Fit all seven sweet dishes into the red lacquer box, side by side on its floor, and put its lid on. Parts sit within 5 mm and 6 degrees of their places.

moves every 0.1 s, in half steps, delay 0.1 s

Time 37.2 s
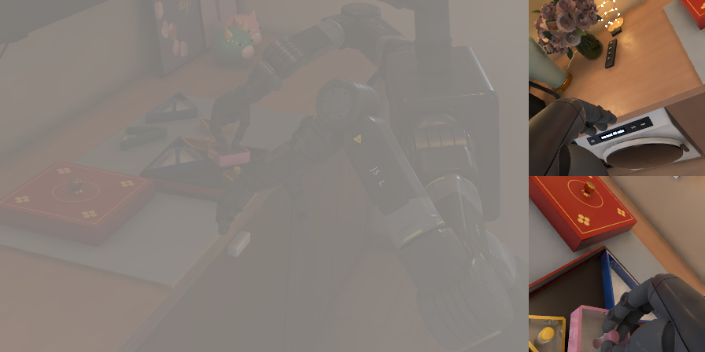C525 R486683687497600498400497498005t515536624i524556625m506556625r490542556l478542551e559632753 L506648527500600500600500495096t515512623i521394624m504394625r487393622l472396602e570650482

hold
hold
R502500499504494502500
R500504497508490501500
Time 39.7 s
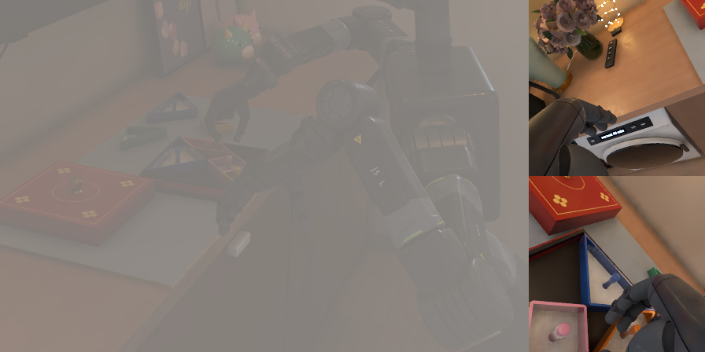C525 R483684702497600502400497503027t515526624i524568625m506568625r490540563l479539558e568634755 L506648527500600500600500495096t515512623i521394624m504394625r487393622l472396602e570650482

R480498609499520498500r500500502
R480498611499522498500r500500502
R478500610500522500500
R478500610500522500500
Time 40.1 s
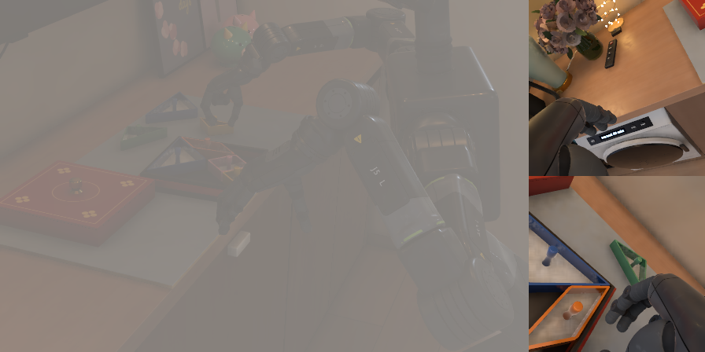C525 R479684725499600500402499518027t515526624i524568625m506568625r490540565l478539560e575635756 L506648527500600500600500495096t515512623i521394624m504394625r487393622l472396602e570650482

R480502606500520500500
R481502600500518500500
R484506586500516497500
R488510561502512499500
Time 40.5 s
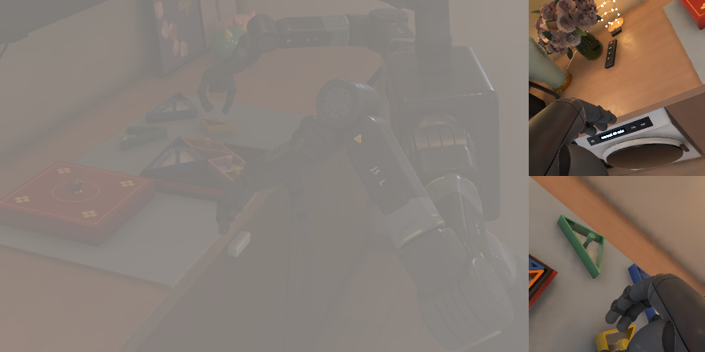C525 R475685748499600500405499532027t515526624i524568625m506568625r490540566l478539560e576635756 L506648527500600500600500495096t515512623i521394624m504394625r487393622l472396602e570650482

R493514537500508500500
R497510517
hold
hold
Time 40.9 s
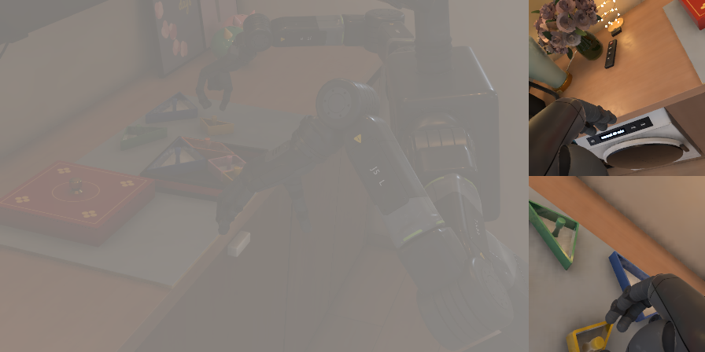C525 R473688757500600499407500538027t515526624i524568625m506568625r490540566l478539560e574636756 L506648527500600500600500495096t515512623i521394624m504394625r487393622l472396602e570650482

hold
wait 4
R500508497502502499500t500501500m500499500
R502520499t500506499i499498500m500497499r500501499l501500499
R502530499500502500500t500502500i499499500m500498500r500501500l501500500
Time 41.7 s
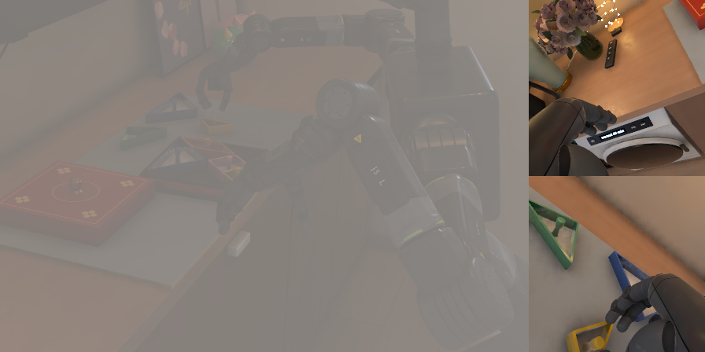C525 R473688757500600500408500538026t515526624i524568625m506567625r490540566l478539560e574636756 L506648527500600500600500495096t515512623i521394624m504394625r487393622l472396602e570650482

R500530500t500502500m500499500
R500524500t500505499i500498500m500497499r500500499l500500499
R502516499t500499500i500501500m500499500r500500501l500499500
R502506499t500504499i500499500m500498499r500500499l500500499
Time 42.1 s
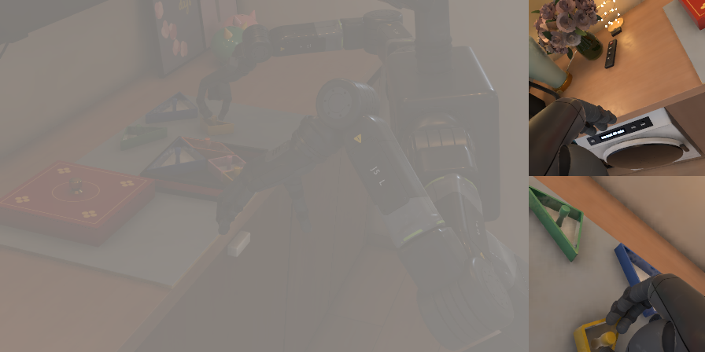C525 R473694757500600500408500539021t515530624i523566625m506565625r490541566l479539560e574636756 L506648527500600500600500495096t515512623i521394624m504394625r487393622l472396602e570650482

Rt500497501m500502501r500500501l500500501
hold
Rt500500501m500499501
Rt500504500i500496500m500495500
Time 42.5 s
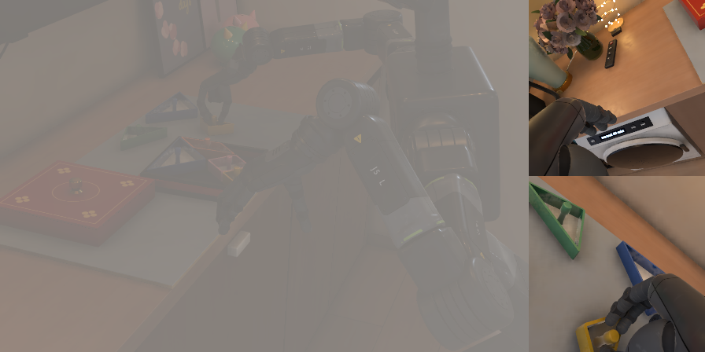C525 R473695757500600500408500539021t515529624i523565625m506565625r490540566l479539560e574636756 L506648527500600500600500495096t515512623i521394624m504394625r487393622l472396602e570650482

Rt500505500
Rt500505500m500495500
Rt500504500i500496500m500495500
Rt500505500i500496500m500495500
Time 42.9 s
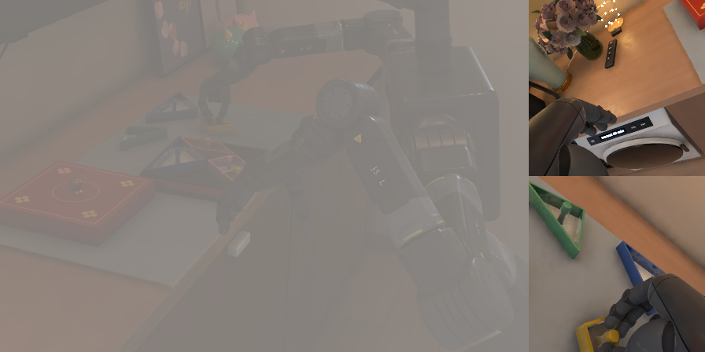C525 R473695757500600500408500539011t515535625i523562625m506559626r490540566l479539560e574636756 L506648527500600500600500495096t515512623i521394624m504394625r487393622l472396602e570650482

Rt500505500m500499500
Rt500500499i500496500
Rt500504498i500499499m500497498l500500499
Rt500509497i500497499m500494498r500500498l500500498
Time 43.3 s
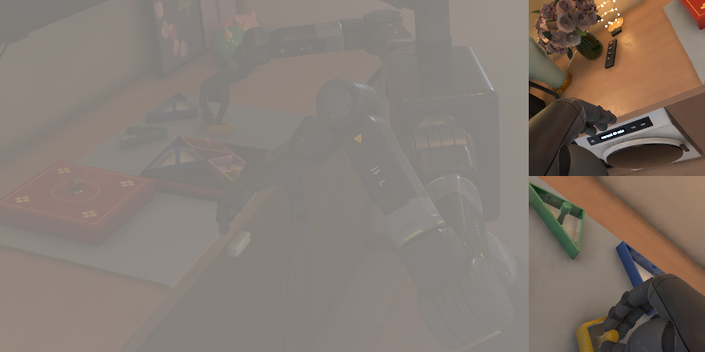C525 R474695757500600500408500539008t515536625i524558626m506558626r490540566l479539560e574636756 L506648527500600500600500495096t515512623i521394624m504394625r487393622l472396602e570650482

R499496498t501510497m500494498r500500497l501500497
R499478498m500495498
R500458493i499497499r500500497l501501497
R500438473501498502500r500500497
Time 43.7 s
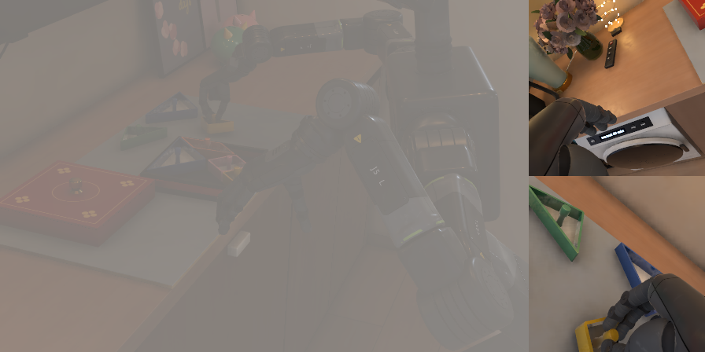C525 R473693757500600500408500539006t516537624i524559625m506557626r490540563l479539557e574636756 L506648528500600500600500495096t515512623i521394624m504394625r487393622l472396602e570650482

R502430449501496502500l500500498
R503440426500494500500t500510497i499496498m500494497r500500497l500500498
R502456412498494501500t500511496i499495498l500500498
R503472402498494501500r500501497l500501498
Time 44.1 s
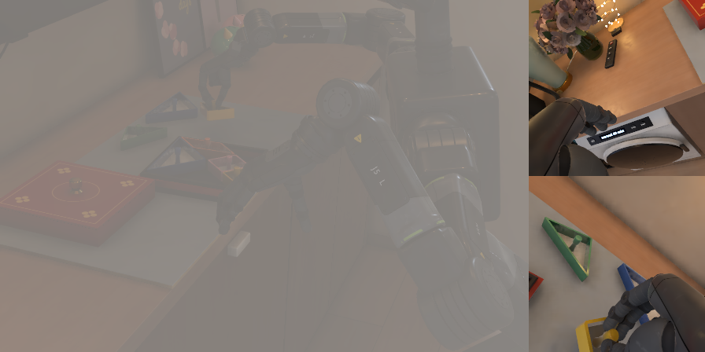C525 R474681745499600500407499536005t516537624i524559625m506557625r490540560l479540554e574635756 L506648527500600500600500495096t515512623i521394624m504394625r487393622l472396602e570650482

R504482400498494501500l500501498
R505492398498494501500t500511497r500501498l500501498
R505496398500494503500
R503498399e453490493
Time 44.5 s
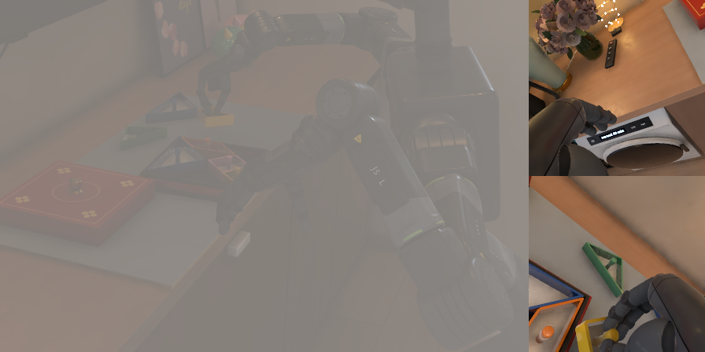C525 R475677723497600500405498532005t516537624i524558625m507557625r490541557l478541552e569635755 L506648527500600500600500495096t515512623i521394624m504394625r487393622l472396602e570650482

R504500400500496500500r499501499l500501499
R504506410498494501500
R503518426498494501500
R501526454
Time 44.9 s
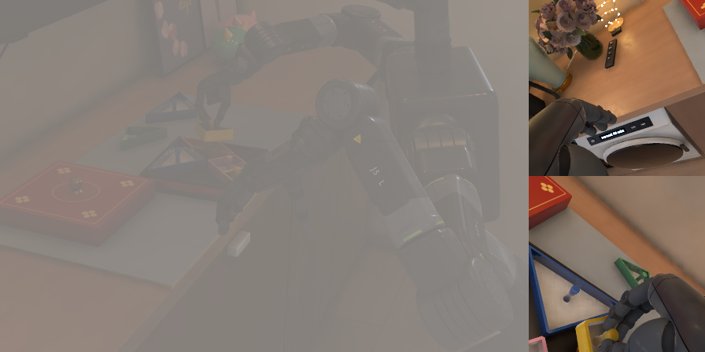C525 R475679704496600500404497529005t516538624i524559625m507557625r490542556l478542551e559633753 L506648527500600500600500495096t515512623i521394624m504394625r487393622l472396602e570650482

R500528480
R502518496
hold
hold
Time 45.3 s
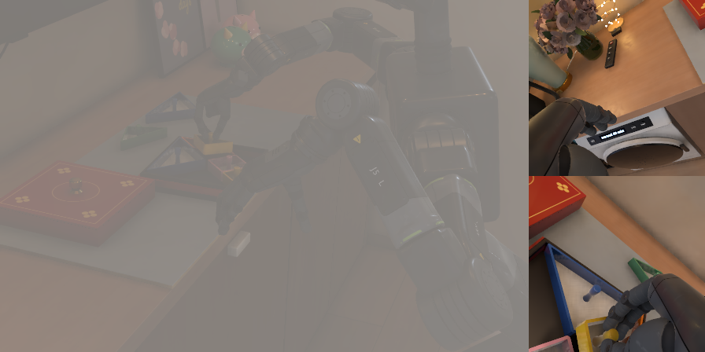C525 R475683699496600499404497528005t516538624i524559625m507557625r490542556l478542551e554635752 L506648527500600500600500495096t515512623i521394624m504394625r487393622l472396602e570650482

hold
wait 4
R501498502502494499500
R501498502505490496500
R504500502505488496500
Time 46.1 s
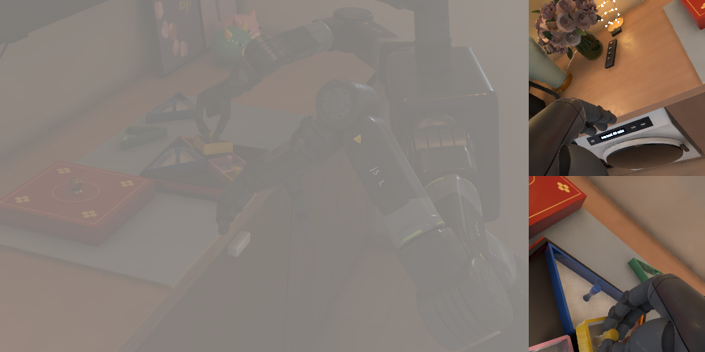C525 R476683699497600500404497527005t516538624i524559625m507557625r490542556l478542551e555635752 L506648527500600500600500495096t515512623i521394624m504394625r487393622l472396602e570650482

R503504500505488496500
R503508500503492498500
R503512500
R501518502
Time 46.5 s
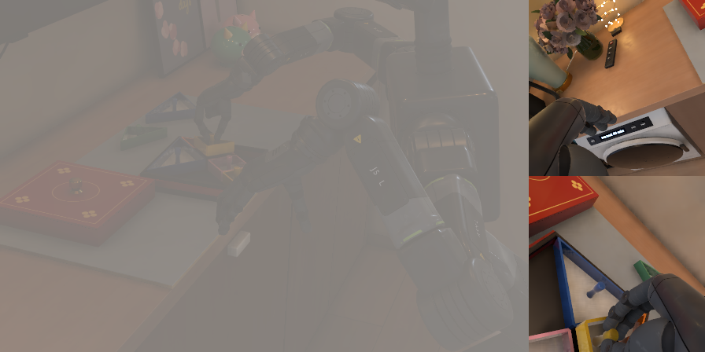C525 R476684700499600503402498519005t516538624i524559625m507557625r490542556l478542551e555635752 L506648527500600500600500495096t515512623i521394624m504394625r487393622l472396602e570650482

R500522500
R500524500
R500522500
R501516502
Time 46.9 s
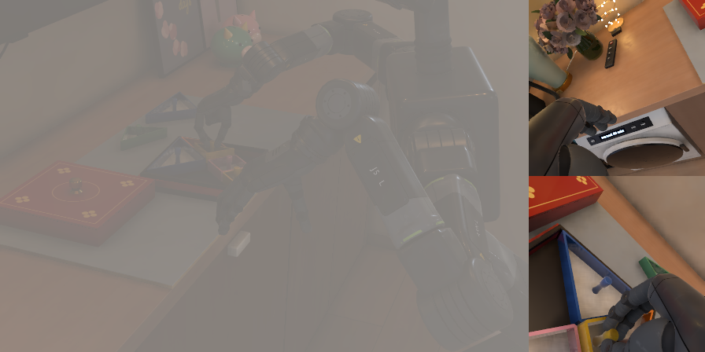C525 R476689700499600503402498519005t516538624i524559625m507557625r490542556l478542551e555636752 L506648527500600500600500495096t515512623i521394624m504394625r487393622l472396602e570650482

R500512500
hold
R502500499
hold
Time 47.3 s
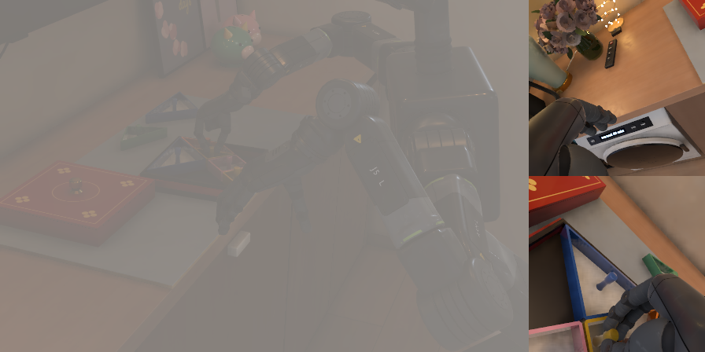C525 R476692700499600503402498519005t516538624i524559625m507557625r490542556l478542551e555637752 L506648527500600500600500495096t515512623i521394624m504394625r487393622l472396602e570650482

hold
Rt499508497i499496499m499495498r500501500
Rt500503499i500499499m500498499
Rt500499500i500501500m500501500r500499500
Rt500499500i500501500m500502500r500499500
Rt500498500i500502500m500502500
Rt500498500i500502500m500503500
Rt500496500i500504500m500504500
